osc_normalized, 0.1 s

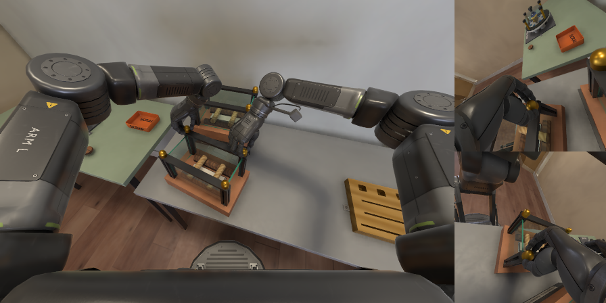R 418 -62 216, -1 0 -100, -61 79 0, 18, tips 15 31 124, 21 65 125, 4 64 125, -13 58 122, -28 60 109. L 539 164 216, 0 0 -100, 6 -100 0, 18, tips 15 -28 125, 21 -60 126, 4 -61 125, -13 -55 122, -27 -56 110. Base. Head 0 51. Camera 71 0 654, 62 0 -79, 0 -100 0

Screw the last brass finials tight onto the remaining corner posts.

[-0.001, 0.001, -0.003, -0.001, -0.005, -0.312, 0.93, 0.000, 0.000, 0.000, 0.000, 0.000, 0.000, 0.000, 0.000, 0.000, 0.000, 0.000, 0.000, 0.000, 0.000, 0.000, 0.002, -0.003, 0.000, 0.001, 0.001, -0.311, 0.94, 0.000, 0.000, 0.000, 0.000, 0.000, 0.000, 0.000, 0.000, 0.000, 0.000, 0.000, 0.000, 0.000, 0.000, 0.000, 0.000, 0.000, 0.000, 0.000, 0.000]
